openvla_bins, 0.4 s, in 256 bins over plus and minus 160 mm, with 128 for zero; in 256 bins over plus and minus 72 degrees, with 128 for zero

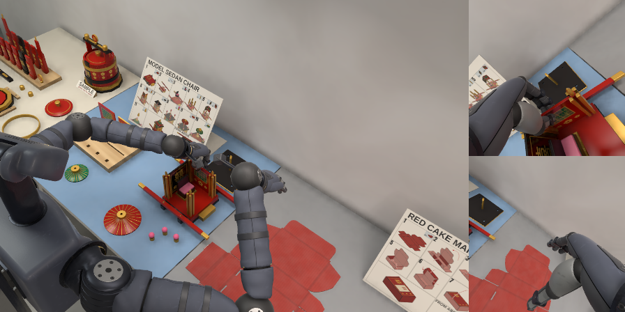R 73 119 1239, -6 68 73, 64 -54 55, 96, tips 15 -12 123, 21 106 124, 4 106 125, -13 107 122, -28 104 102. L -122 44 1599, -3 65 76, -67 55 -49, 2, tips 14 -36 124, 24 -53 125, 6 -53 126, -10 -42 60, -21 -40 54. Camera 1353, 6 -68 -73

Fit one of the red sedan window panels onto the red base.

128 128 128 128 128 128 255 128 128 128 128 128 128 128 128 128 128 128 128 128 128 128 128 127 127 128 128 128 20 128 134 129 128 124 129 128 124 129 128 128 128 128 128 128
